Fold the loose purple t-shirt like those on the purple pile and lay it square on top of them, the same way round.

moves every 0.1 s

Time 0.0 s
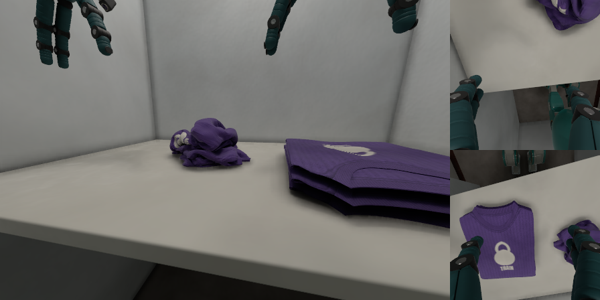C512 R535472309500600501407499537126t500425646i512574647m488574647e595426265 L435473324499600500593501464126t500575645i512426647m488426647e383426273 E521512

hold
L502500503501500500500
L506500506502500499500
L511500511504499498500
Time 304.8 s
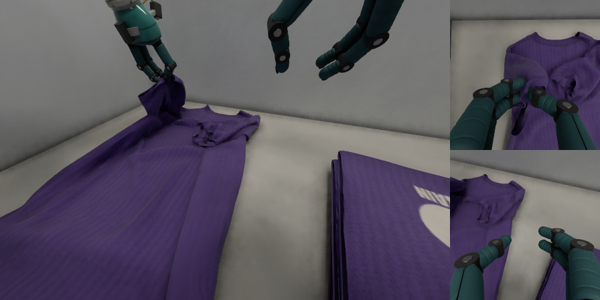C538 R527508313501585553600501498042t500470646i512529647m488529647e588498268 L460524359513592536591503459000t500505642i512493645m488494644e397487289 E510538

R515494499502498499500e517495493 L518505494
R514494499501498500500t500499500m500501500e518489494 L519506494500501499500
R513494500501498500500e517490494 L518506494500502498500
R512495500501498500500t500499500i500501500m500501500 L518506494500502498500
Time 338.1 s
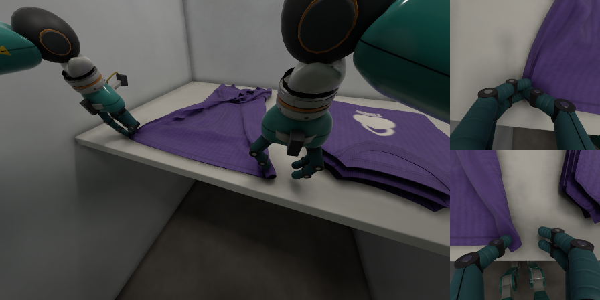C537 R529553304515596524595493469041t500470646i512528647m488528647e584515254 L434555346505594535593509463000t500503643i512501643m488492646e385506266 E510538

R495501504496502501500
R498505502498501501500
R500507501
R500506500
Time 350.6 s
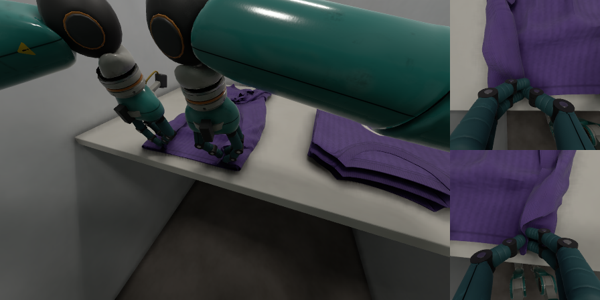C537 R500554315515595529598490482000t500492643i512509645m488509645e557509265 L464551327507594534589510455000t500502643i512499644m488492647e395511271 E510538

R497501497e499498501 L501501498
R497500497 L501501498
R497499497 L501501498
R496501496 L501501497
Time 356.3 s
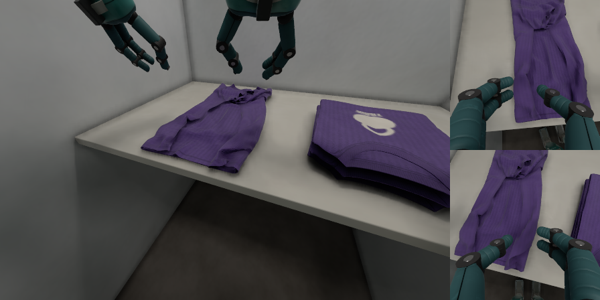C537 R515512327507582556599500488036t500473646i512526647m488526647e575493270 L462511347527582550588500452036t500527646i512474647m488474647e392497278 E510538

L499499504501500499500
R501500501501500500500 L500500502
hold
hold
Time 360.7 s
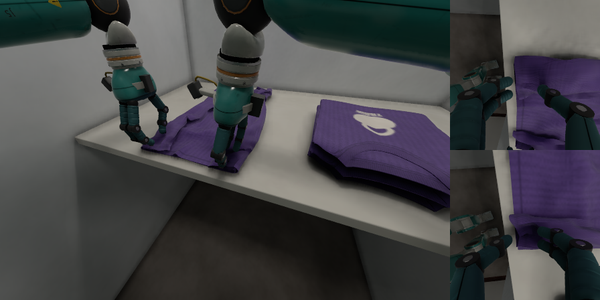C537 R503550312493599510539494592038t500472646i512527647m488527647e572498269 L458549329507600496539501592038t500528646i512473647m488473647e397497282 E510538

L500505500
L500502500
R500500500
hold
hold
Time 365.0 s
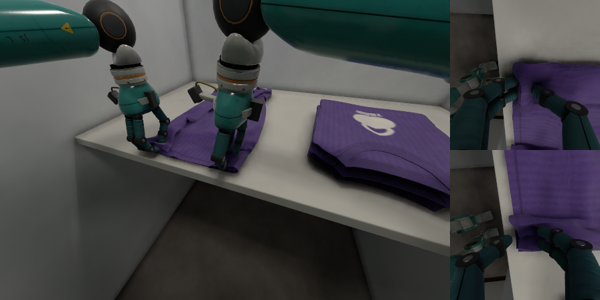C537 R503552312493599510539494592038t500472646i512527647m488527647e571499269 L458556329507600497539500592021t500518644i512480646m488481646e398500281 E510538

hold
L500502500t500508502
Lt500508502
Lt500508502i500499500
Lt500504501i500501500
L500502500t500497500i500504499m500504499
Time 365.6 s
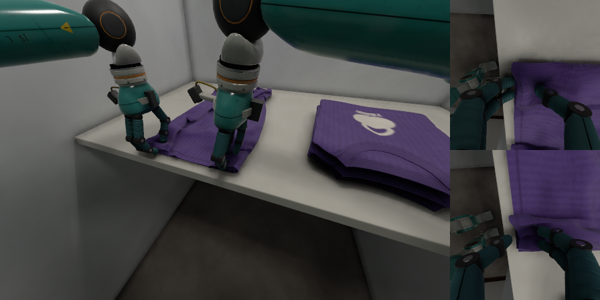C537 R503552312493599510539494592038t500472646i512527647m488527647e571499269 L458555329507600497539500592030t500523645i512477647m488476646e398500281 E510538

Lt500491498i500508498m500508498
Lt500485496i500512497m500511497
Lt500485495i500512497m500511497
Lt500490497
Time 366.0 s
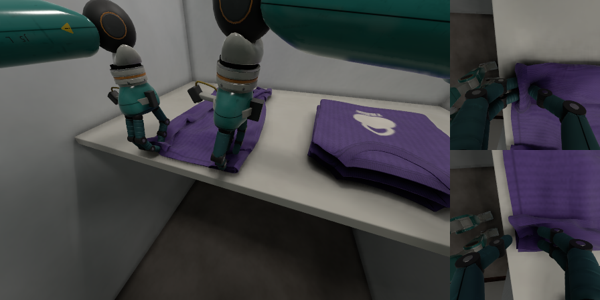C537 R503552312493599510539494592038t500472646i512527647m488527647e571499269 L458556329507600497539500592007t500511642i512487644m488486644e398500281 E510538

Lt500497500i500504499m500503500
L500501500t500501502i500500501m500500502
Lt500502502i500499501m500499502
L500502500t500503502i500499501m500499501
Lt500503502i500500501
Lt500504502m500499501
Li500499501
L500503500t500505502i500498501m500498501
Lt500508502i500495500m500496500
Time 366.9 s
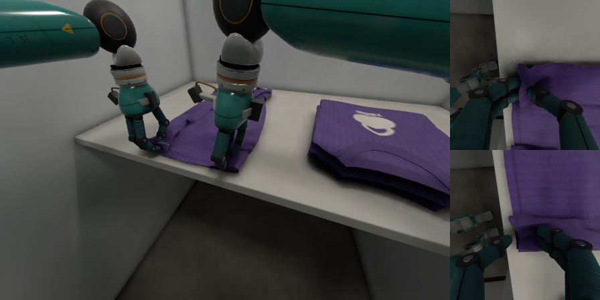C537 R503552312493599510539494592038t500472646i512527647m488527647e571499269 L458556329507600497539500592008t500511643i512487646m488486646e398500281 E510538

L500502500t500509502i500494501m500495500
Lt500509502i500494501
Lt500509502i500495501
Lt500505502i500499500m500500501
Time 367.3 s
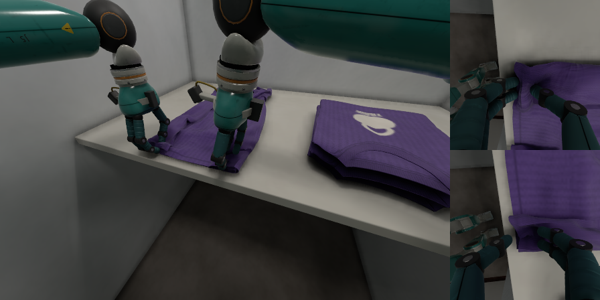C537 R503552312493599510539494592038t500472646i512527647m488527647e571499269 L458556329507600497539500592018t500517644i512482646m488481646e398500281 E510538

Lt500503502m500501500
L499502500t500495499i500506498m500506498
Lt500488496i500511497m500511496
L500502500t500482492i500516494m500515494
L500501500t500483492i500515495m500514495
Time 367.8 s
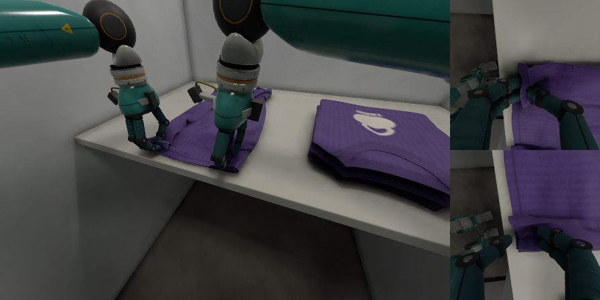C537 R503552312493599510539494592038t500472646i512527647m488527647e571499269 L458556329507600497539500592002t500509642i512490644m488490644e398500281 E510538

Lt500489496i500509497m500509497
L500501500t500494498i500505499m500504499
L500502500t500497500i500503500m500502500
Lt500499500i500501500m500501500
L500503500t500501501i500501500m500500501
Lt500502502i500500501m500499501
hold
Lt500503502i500499501m500499501
L499502500t500504502i500498501m500499501
Lt500506503
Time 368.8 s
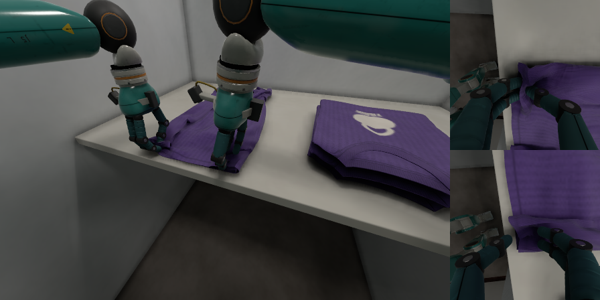C537 R503552312493599510539494592038t500472646i512527647m488527647e571499269 L458556329507600497539500592005t500510644i512488646m488487646e398500281 E510538

Lt500505502
Lt500497499i500504498m500505498
L500502500t500489496i500510496m500511496
Lt500485493i500514494m500514494
Lt500483491i500515494m500515494
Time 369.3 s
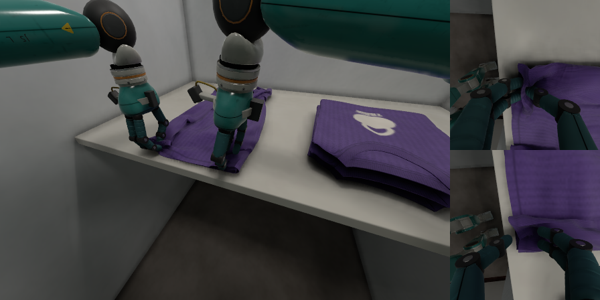C537 R503552312493599510539494592038t500472646i512527647m488527647e571499269 L458556329507600497539500592001t500508643i512490645m488490645e398500281 E510538

L500502499t500478487i500519491m500519491
Lt500476485i500521490m500520490
Lt500475484i500521489m500521489
Li500521489
L500503499t500475484
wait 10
R500502500
R500505500
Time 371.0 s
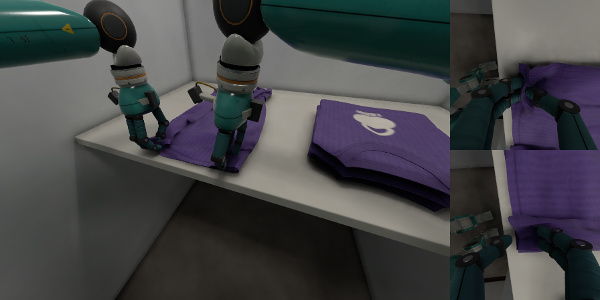C537 R503552312493599510539494592038t500472646i512527647m488527647e571499269 L458556329507600497539500592000t500508643i512491645m488491645e398500281 E510538

R500506500
R500506501
R500506501
R500505500
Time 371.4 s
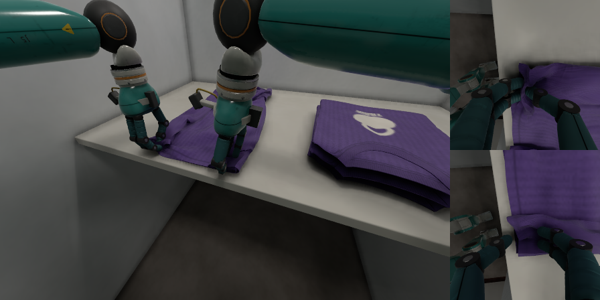C537 R503555312493599510539494592038t500472646i512527647m488527647e571500268 L458556329507600497539500592000t500508643i512491645m488491645e398500281 E510538

R500503500
R500503500
R500503500
R500503500
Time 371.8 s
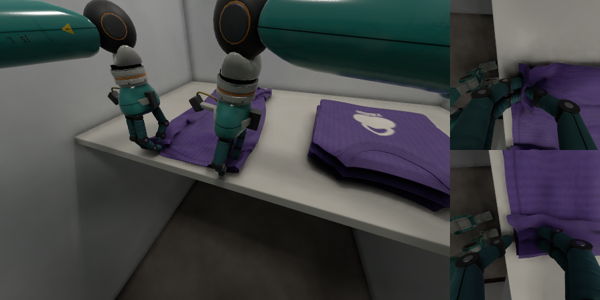C537 R503556312493599510539493592038t500472646i512527647m488527647e571501268 L458556329507600497539500592000t500508643i512491645m488491645e398500281 E510538

R500503500
R500503500
R500504500
R500504500
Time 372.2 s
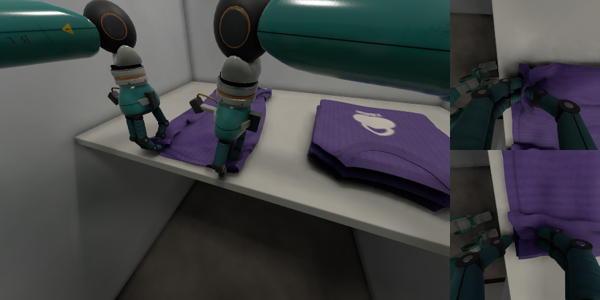C537 R503557312493599510539493592038t500472646i512527647m488527646e571501268 L458556329507600497539500592000t500508643i512491645m488491645e398500281 E510538

R500499500 L500500500500500500500
Ri500501500
hold
hold
hold
R500501500
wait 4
Ri500500499
R500502500
hold
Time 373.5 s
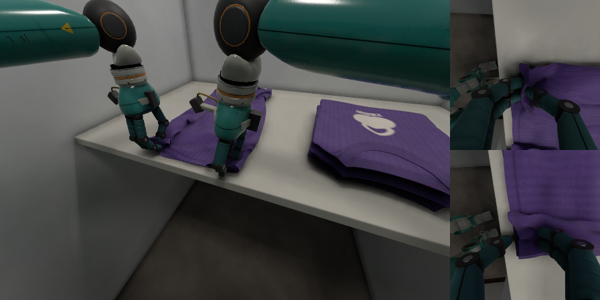C537 R503557312493599510539493592038t500472646i512527646m488527646e571501268 L458556329507600497539500592000t500508643i512491645m488491645e398500281 E510538

R500502500
Rt500502499m500499500
R500503500t500509498i500495500m500494499
Rt500503500i500499501m500498500
Rt500510498i500493499m500492499
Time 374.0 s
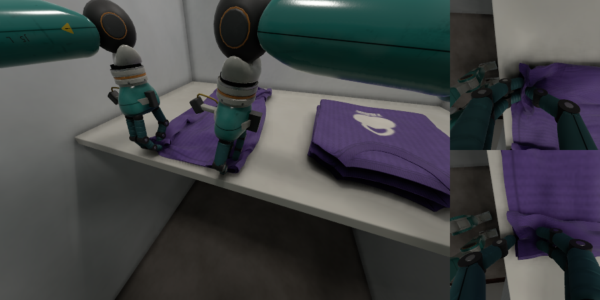C537 R503557312493599510539493592031t500477645i512525646m488525646e571501268 L458556329507600497539500592000t500508643i512491645m488491645e398500281 E510538

R499502499t500501500i500499500m500499500
Rt500511497i500491498m500491498
Rt500517493i500485496m500485496
hold
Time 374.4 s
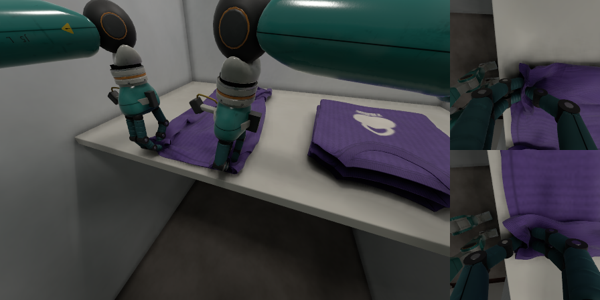C537 R503557312493599510539493592007t500491640i512515644m488515644e571501268 L458556329507600497539500592000t500508643i512491645m488491645e398500281 E510538

R500502499t500513495i500488497m500487497
Rt500502501i500495500m500495500
R500502500t500497503i500500501m500499501
Rt500496504i500501502m500500502
Rt500495504i500502502m500502502
Rt500495503i500503502
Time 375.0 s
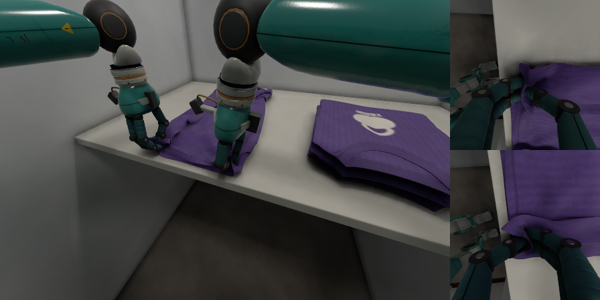C537 R503557312493599510539493592002t500492642i512511644m488510644e571501268 L458556329507600497539500592000t500508643i512491645m488491645e398500281 E510538

Rm500503501
Rt500493502i500505501m500505502
R500502500t500490503i500507502m500508503
Rt500490503i500508502m500508503
Rt500492502i500507502m500509503
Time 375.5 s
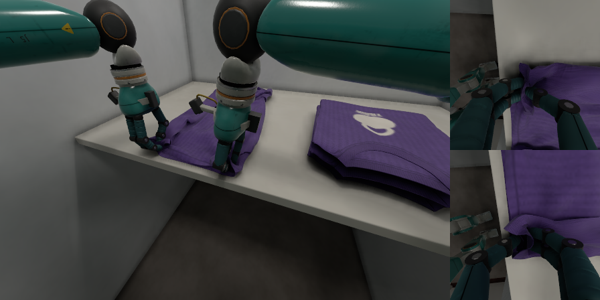C537 R503557312493599510539493592013t500483645i512515645m488513645e571501268 L458556329507600497539500592000t500508643i512491645m488491645e398500281 E510538

Ri500507502m500510503
R501502501m500510503
Rt500496501i500505502m500510503
R501502501t500499500i500501501m500504502
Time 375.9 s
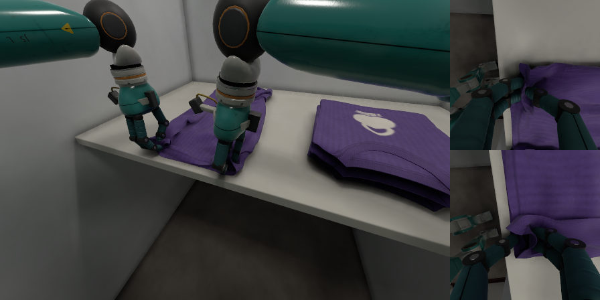C537 R502557312493599510539493592022t500480646i512519647m488517646e571501268 L458556329507600497539500592000t500508643i512491645m488491645e398500281 E510538

Rt500501500
Rt500507498i500496499m500497500
Rt500511496i500492497m500494498
R501502500t500517493i500487495m500488496
Rt500516493i500486495m500487496
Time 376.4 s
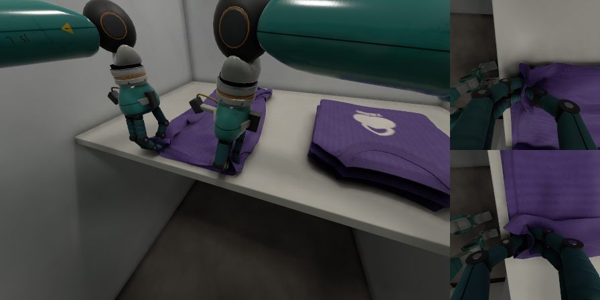C537 R503557312493599510539493592005t500490642i512512644m488512644e571501268 L458556329507600497539500592000t500508643i512491645m488491645e398500281 E510538

Rt500516492i500485495m500486495
R500501500t500512495i500489496m500489496
R500502500t500508497i500493498m500492498
Rt500504499i500496499m500496499
R500502500t500501501i500498500m500498500
Rt500499501i500499500m500500501
Rt500499501
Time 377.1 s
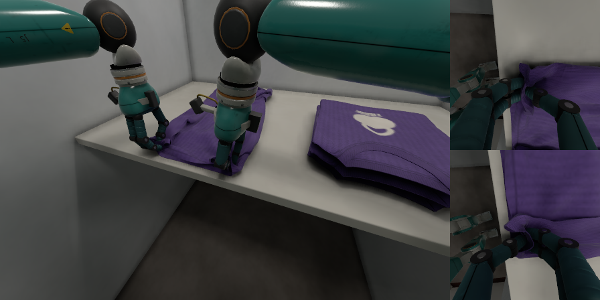C537 R503557312493599510539493592000t500493643i512509644m488508644e571501268 L458556329507600497539500592000t500508643i512491645m488491645e398500281 E510538

R500503500t500498501i500500501m500501501
Rt500502500i500498500m500498500
R500502500t500507497i500494498m500495498
Rt500514493i500489495m500489496
Rt500518490i500486493m500486494
Rt500522486i500482491m500482491
Rt500523485i500481490m500481490
Rt500523485i500480490
hold
Ri500481490
hold
hold
hold
R500503500
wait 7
R500500500 L500498501
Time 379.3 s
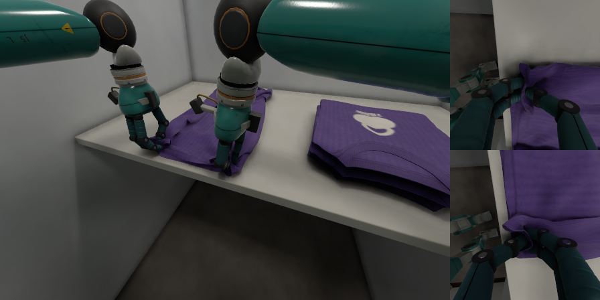C537 R503557312493599510539493592000t500495642i512507644m488506644e571501268 L458556329507600497539500592000t500508643i512491645m488491645e398500281 E510538

R500496501501500500500 L500494502501500500500
R501492502 L501490503502500499500
R501487504502500499500m500482491 L501486503502500499500
R502484505503500499500 L501484504502500499500
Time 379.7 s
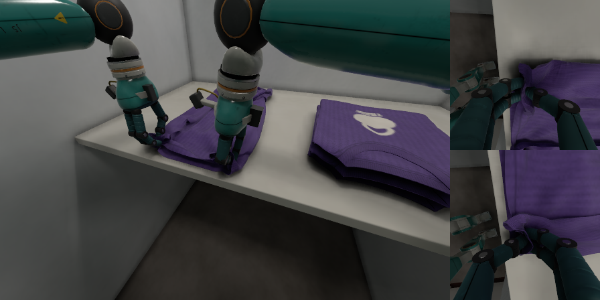C537 R503554312494599512539492592000t500496642i512507644m488505644e571500268 L458552330507600499538498592000t500508643i512491645m488491645e397498281 E510538

R502483505503500499500 L501482505502500499500
R502483505503500499500 L502482505503500499500
R502483506503500499500i500480490 L502482505503500499500
R502483506503500499500 L502483506503500499500
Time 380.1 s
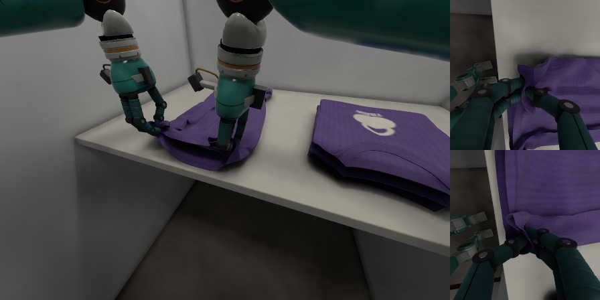C537 R504546315495599517539487591000t500496642i512507644m488505644e572496270 L459544332509600503538493592000t500508643i512491645m488491645e396495282 E510538

R502482507503500499500 L502482507503500499500
R503483507503500498500 L503483508503500499500
R503483508504500498500 L503483508504500499500
R503484509504500499500 L503483509504500499500
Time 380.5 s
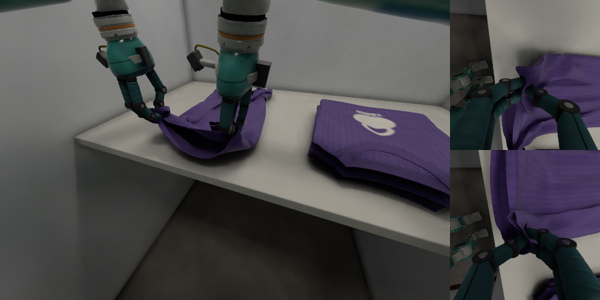C537 R505538318497598522539481590000t500495642i512506644m488505644e572492272 L460536336511599508538488592000t500508643i512491645m488491645e396492284 E510538

R503484509504500499500 L503483509504500498500
R503484509503500498500 L504484509503501498500
R504485509503500498500 L504484510503501499500
R504485510504500499500 L504485510504500499500
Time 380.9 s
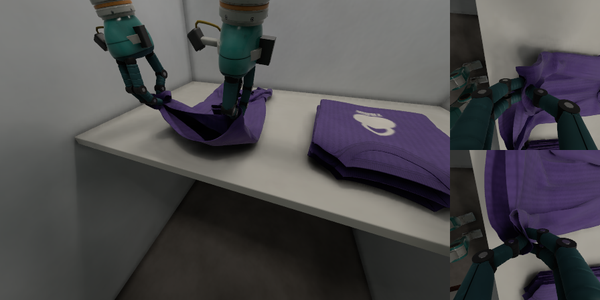C537 R507531322500596527538476589000t500495642i512506644m488505644e572488273 L462529340513598513539483591000t500508643i512491645m488491645e397488285 E510538

R504486510504500499500 L504486510504500499500
R504486511504500499500e501487503 L503486511504500499500
R504486512504500498500 L503487512504500498500
R504487512504500498500 L505487512504500498500
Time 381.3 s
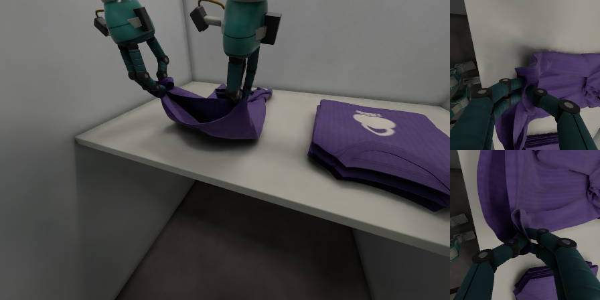C537 R509525327502595533538469587000t500495642i512506644m488505644e573483274 L463522345515597520538476589000t500508643i512491645m488491645e399486287 E510538

R504488512504500499500 L505487512504500499500
R505487513504500499500 L505487513504500499500
R505488514504500499500 L505488514504500498500
R504489513504500499500 L504490513504500498500
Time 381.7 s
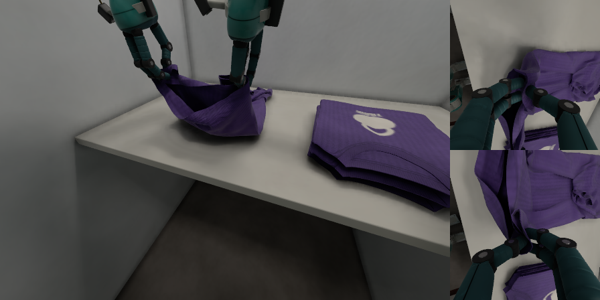C537 R511519333503592538537464585000t500495642i512506644m488504644e573479275 L466517350517595525537470588000t500508643i512491645m488491645e401484289 E510538

R504491511503500499500 L503491511503500499500
R503493508502500499500 L503493508503500499500
R502496506502500499500 L503496506
R501498503 L501498503
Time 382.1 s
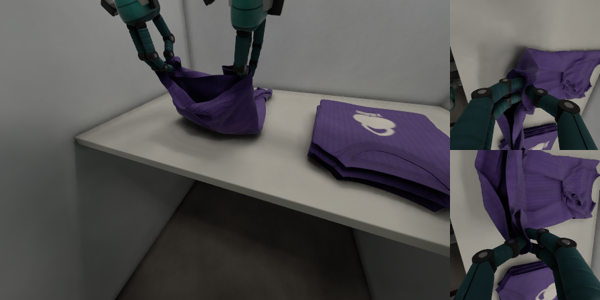C537 R512516337505591541536460584000t500495642i512506644m488504644e572477275 L467514354519594529537466587000t500508643i512491645m488491645e403482290 E510538

hold
L500500500
hold
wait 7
B502500500
